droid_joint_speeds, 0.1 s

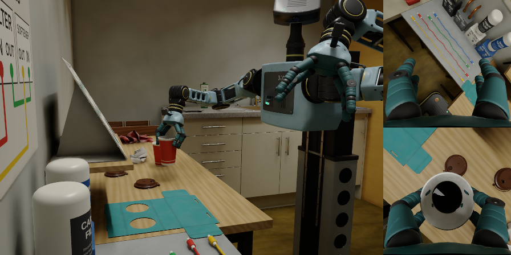R joints 22 70 -24 122 76 -76 84, 450 -265 153, 28 27 -92, 70 -72 0, 61, tips 19 -38 131, 19 39 131, -19 36 131, -19 -36 131. L joints 88 121 -55 135 -91 87 -21, 334 478 374, 52 29 -80, 74 -63 25, 112, tips 19 66 131, 19 -66 131, -19 -66 131, -19 66 131. Torso joints 675. Base. Camera 751 1012 415, -30 -94 -15, -95 30 1

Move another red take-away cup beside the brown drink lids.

[0.13, -0.21, -0.05, -0.44, -0.36, 0.05, 0.39, 0.58, 0.000, 0.000, 0.000, 0.000, 0.000, 0.000, 0.000, 0.000, 0.000, 0.000, 0.000, 0.000, 0.00, 0.00, 0.00, 0.00, 0.00, 0.00, 0.00, 0.00, 0.000, 0.000, 0.000, 0.000, 0.000, 0.000, 0.000, 0.000, 0.000, 0.000, 0.000, 0.000, 0.000, 0.000, 0.000, 0.00]
